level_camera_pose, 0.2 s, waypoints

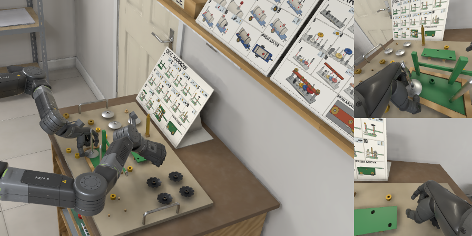R 12 1083 1295, -1 91 42, 100 0 3, 17, tips 15 24 124, 15 69 125, 6 43 74, -10 40 66, -21 39 60. L -233 1113 1347, 39 91 -16, -38 0 -93, 34, tips 15 -13 110, 15 -81 112, 6 -43 74, -10 -41 65, -21 -39 59. Base. Camera 1157, 5 56 82, 100 -9 0
R503771574499591542600500503017t500500500i500500500m500500500r500500500l500500500 L442778587539591484462500407034t500500500i500500500m500500500r500500500l500500500 B500500500

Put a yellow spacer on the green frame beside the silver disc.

R503767577503591542600500493017t500499501r500501500 L437774588539591483461500408034t499500500r500501501l500501501
